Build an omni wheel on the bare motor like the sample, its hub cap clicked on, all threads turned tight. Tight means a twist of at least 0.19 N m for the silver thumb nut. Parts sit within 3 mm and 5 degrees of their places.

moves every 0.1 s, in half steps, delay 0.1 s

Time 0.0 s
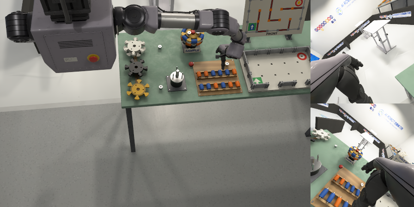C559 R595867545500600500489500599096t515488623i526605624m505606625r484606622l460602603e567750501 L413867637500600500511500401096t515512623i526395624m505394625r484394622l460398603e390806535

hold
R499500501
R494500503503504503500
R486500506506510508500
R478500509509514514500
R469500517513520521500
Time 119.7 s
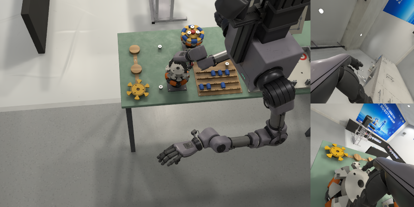C559 R538897551500600501414500550059t515496625i525596626m505545563r488543556l472541551e638838557 L520863393442565451569571512096t515512623i526395624m505394625r484394622l460398603e647857425

R500508500
R500510500
R500510500
R500508500
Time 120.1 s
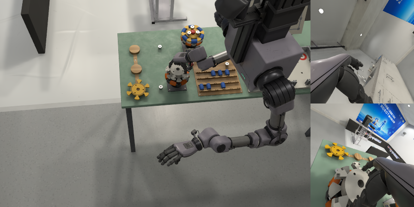C559 R538899551500600501414499550059t515496625i525596626m505545563r488543556l472541551e638838556 L520863393442565451569571512096t515512623i526395624m505394625r484394622l460398603e647857425

R500508500
R498510501
R500510500
R500508500
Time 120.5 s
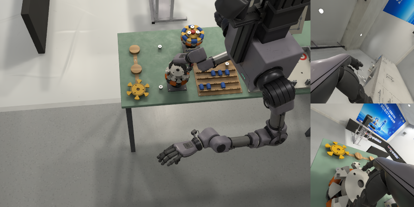C559 R538902551500600501414500550059t515496625i525596626m505545563r488543556l472541551e638839556 L520863393442565451569571512096t515512623i526395624m505394625r484394622l460398603e647857425

R500508500
R498510501
R498510501
R500508500
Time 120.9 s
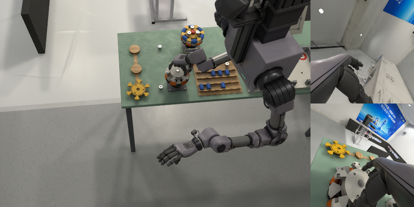C559 R538904551500600501414499550059t515496625i525596626m505545563r488543556l472541551e637839556 L520863393442565451569571512096t515512623i526395624m505394625r484394622l460398603e647857425

R500508500
R500510500
R500510500
R502512499
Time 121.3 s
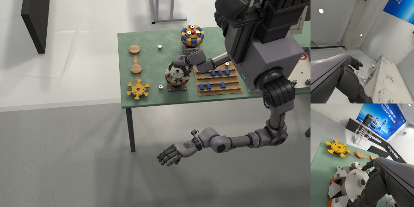C559 R538906551500600501414500550059t514496624i525596626m505545563r488543556l472541551e637840556 L520863393442565451569571512096t515512623i526395624m505394625r484394622l460398603e647857425

R502512499
hold
hold
hold
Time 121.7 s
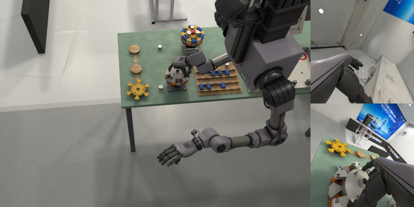C559 R538908551500600501414499550059t515496624i525596626m505545563r488543556l472541551e637840556 L520863393442565451569571512096t515512623i526395624m505394625r484394622l460398603e647857425

Rt502514502i499486501
Rt500499500i500499500
Ri500501500
R500500500
Rt500500501i500500501
Ri500500501
Rt500497500i500503500
Rt500497499i500503499
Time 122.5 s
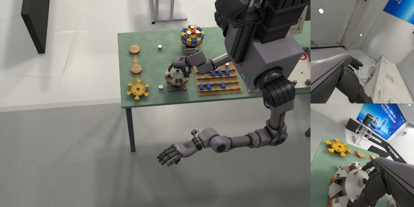C559 R538908551500600501414499550064t514492624i525599626m505545563r488543556l472541551e637840556 L520863393442565451569571512096t515512623i526395624m505394625r484394622l460398603e647857425

Ri500503499
Ri500501500m500500502r500499502l500499501
R500490500i500501500m500499506r500499505l500499504
R500472500r500497506
